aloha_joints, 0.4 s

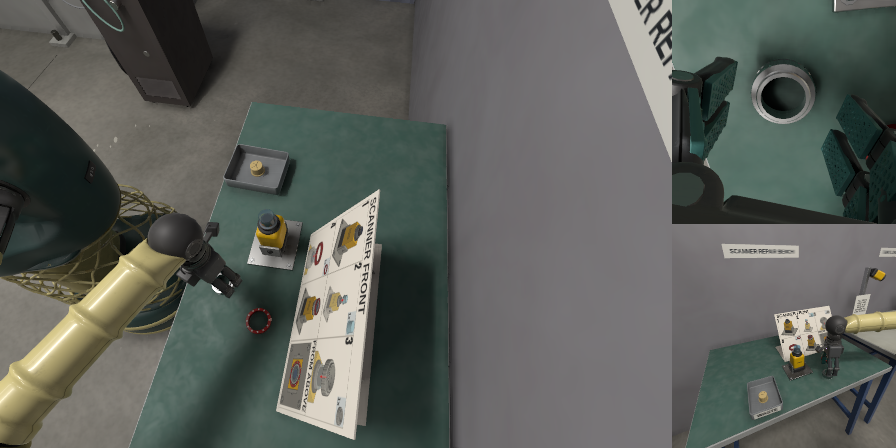R joints 134 70 55 128 104 86 0, 554 -340 55, 1 0 -100, 79 -61 1, 76. Torso joints 430. Camera 792 -606 813, 7 44 -89, 99 -12 2
[2.332, 1.222, 0.953, 2.228, 1.820, 1.508, 0.003, 0.68, 0.430]

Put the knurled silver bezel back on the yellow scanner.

[2.281, 1.228, 0.942, 2.242, 1.770, 1.469, 0.014, 0.68, 0.430]
